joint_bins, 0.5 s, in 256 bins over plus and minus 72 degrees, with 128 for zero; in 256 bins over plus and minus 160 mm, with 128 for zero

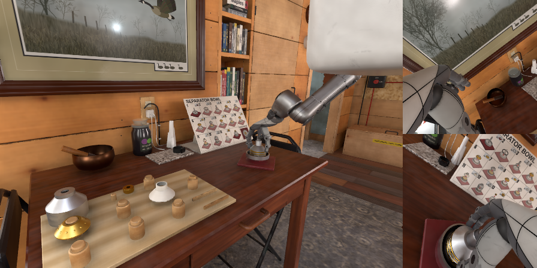R joints 34 77 -84 112 3 -41 98, 526 -397 72, -1 0 -100, 100 -6 -1, 67, tips 12 8 133, 26 91 135, 7 92 135, -11 47 60. L joints 81 57 -39 113 70 -105 65, 647 191 603, 0 0 -100, -100 0 0, 104, tips 9 10 133, 25 -112 135, 7 -113 135, -11 -113 131. Torso joints 817. Camera 25 315 351, 76 -60 -25, -62 -79 0

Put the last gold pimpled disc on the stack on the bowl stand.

128 129 128 129 129 128 128 187 128 126 128 128 133 128 128 131 128 128 126 135 128 128 128 128 128 128 128 255 128 128 128 128 128 128 128 128 128 128 128 128 128
